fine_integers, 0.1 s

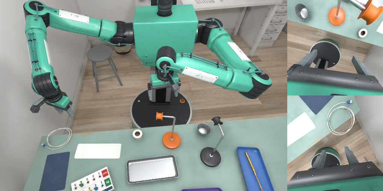R 500 -486 127, -1 0 -100, -33 -94 0, 58. L 446 -14 194, 0 -1 -100, 20 -98 1, 110. Camera 969 -53 803, -65 -7 -76, -4 100 -5
50034,-48585,12683,30948,-5297,-91,5793,44570,-1417,19408,31182,3115,57,11000

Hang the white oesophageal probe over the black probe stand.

54489,-49613,10734,30544,-7173,153,4989,43966,782,20618,31122,4071,-81,11000
